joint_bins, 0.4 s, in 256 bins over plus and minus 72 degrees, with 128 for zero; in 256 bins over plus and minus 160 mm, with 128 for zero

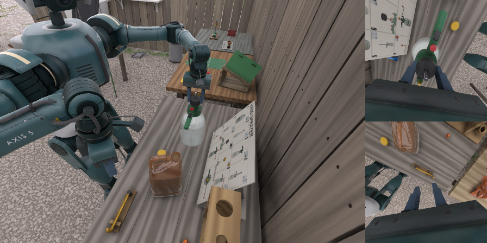R joints 105 76 -88 119 102 -103 5, 360 -333 338, -1 0 -100, 64 -77 -1, 31. L joints 90 30 -87 89 -89 93 152, 496 114 264, -1 -1 -100, -100 -4 1, 46. Torso joints 437. Base. Camera 594 -553 746, -16 72 -68, 97 25 3

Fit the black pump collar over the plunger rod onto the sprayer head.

128 128 128 128 128 128 128 72 127 128 129 129 127 128 59 83 128 128 128 128
